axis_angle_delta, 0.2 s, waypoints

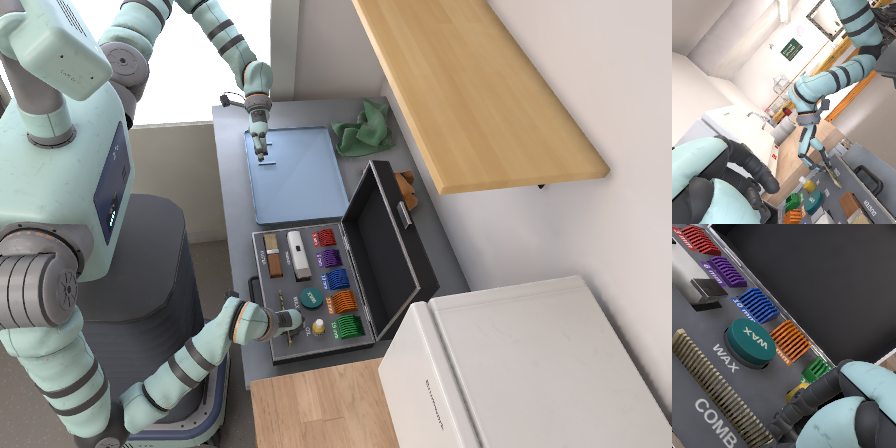R 412 -125 49, 6 8 -99, 94 33 8, 0, tips 13 33 105, 18 45 105, 4 43 106. L 327 251 192, 9 -46 -88, -18 86 -47, 30, tips 13 -10 91, 13 -68 92, 5 -37 62. Base. Camera 381 -592 1061, 11 60 -79, 99 -3 12

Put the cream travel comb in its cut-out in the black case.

right position: 0.0 0.0 0.0; thumb: 0.1 0.2 -0.1; index: 0.0 -0.2 0.0; middle: 0.0 -0.2 0.0
left position: 0.1 0.0 -0.1; gripper: 3.0; thumb: 0.0 0.0 0.0; index: 0.0 0.0 0.0; middle: 0.0 0.0 0.0
base: 0.0 0.0 0.0
